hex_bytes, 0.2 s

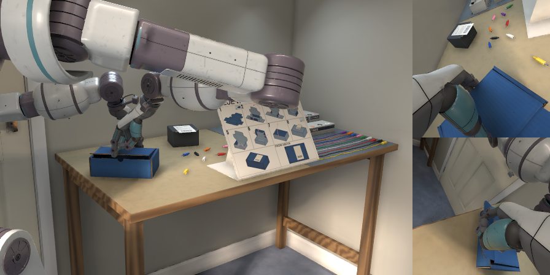R -224 436 1403, 15 98 12, -91 9 40, 0, tips 45 96 117, 44 134 150, 7 50 80. L -280 480 1560, -9 97 -22, -36 -23 -91, 119, tips 18 21 147, 30 -132 153, 5 -130 155. Base. Camera 557, 0 26 96, 100 -1 0

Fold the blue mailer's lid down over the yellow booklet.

7E680C80D81780880CFFF8008008008008008008008008008008008008008008000008117F7809800800800800800800800800800
